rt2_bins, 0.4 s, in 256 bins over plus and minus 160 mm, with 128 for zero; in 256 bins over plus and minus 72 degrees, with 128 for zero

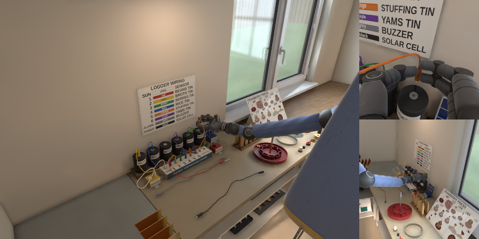R 1034 -163 204, 91 42 -3, 42 -90 11, 1, tips 0 -14 159, 15 10 160, -15 11 161. Base. Camera -91 650 937, 76 -45 -46, -52 -85 -3

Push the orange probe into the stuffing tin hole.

0 127 128 107 128 128 128 255 128 130 127 128 128 128 128 126 127 128 128 128
